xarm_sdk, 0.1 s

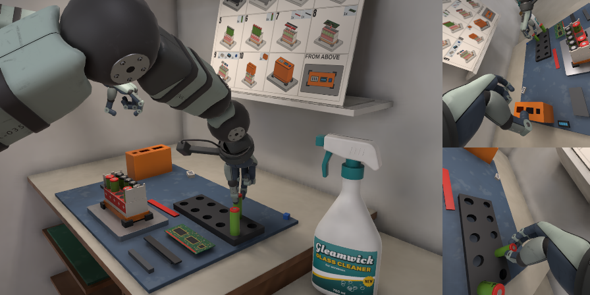R 620 -114 70, 0 0 -100, 80 60 0, 11, tips 13 27 104, 20 51 105, 5 51 105, -8 34 54. L 544 262 186, 0 0 -100, -70 71 0, 31, tips 12 -9 91, 13 -70 92, 5 -37 62, -8 -34 55. Base. Camera 192 -672 378, 55 79 -28, 81 -58 -2
right.set_servo_cartesian([620.5, -114.4, 70.3, 180.0, -0.1, 127.1])
right.set_gripper_position(117)
right.move_thumb(12.8, 27.4, 104.1)
right.move_index(19.7, 50.7, 105.2)
right.move_middle(5.1, 51.4, 104.9)
right.move_ring(-8.2, 33.9, 53.6)
left.set_servo_cartesian([544.2, 262.4, 185.7, -179.8, 0.2, -135.4])
left.set_gripper_position(330)
left.move_thumb(12.4, -9.3, 91.0)
left.move_index(12.6, -69.8, 91.7)
left.move_middle(5.2, -36.7, 62.2)
left.move_ring(-8.4, -34.0, 55.3)
base.move(0.0, 0.0, 0.0)

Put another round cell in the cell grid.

right.set_servo_cartesian([620.1, -113.8, 78.5, 180.0, 0.0, 127.1])
right.set_gripper_position(0)
right.move_thumb(13.7, 39.9, 100.1)
right.move_index(18.6, 43.9, 103.1)
right.move_middle(5.0, 46.2, 102.6)
right.move_ring(-8.2, 33.8, 51.9)
left.set_servo_cartesian([544.2, 262.1, 185.8, -179.8, 0.2, -135.4])
left.set_gripper_position(332)
left.move_thumb(12.3, -9.2, 90.9)
left.move_index(12.3, -69.9, 91.6)
left.move_middle(5.2, -36.7, 62.3)
left.move_ring(-8.3, -34.0, 55.4)
base.move(-0.1, 0.2, 0.0)
